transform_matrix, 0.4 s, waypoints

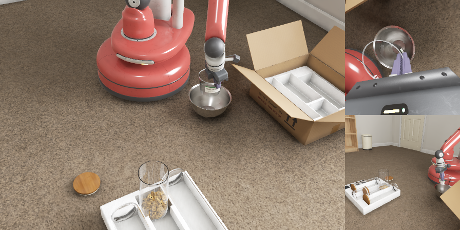R 235 421 215, -28 11 -95, 74 66 -14, 3. Camera 1457 553 1138, -71 -19 -67, -28 96 3
matrix: -0.613 0.740 -0.277 0.235 0.744 0.658 0.111 0.421 0.264 -0.138 -0.955 0.215; gripper: 0.003

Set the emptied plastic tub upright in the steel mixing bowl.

matrix: -0.615 0.736 -0.283 0.213 0.742 0.662 0.108 0.424 0.267 -0.144 -0.953 0.178; gripper: 0.000
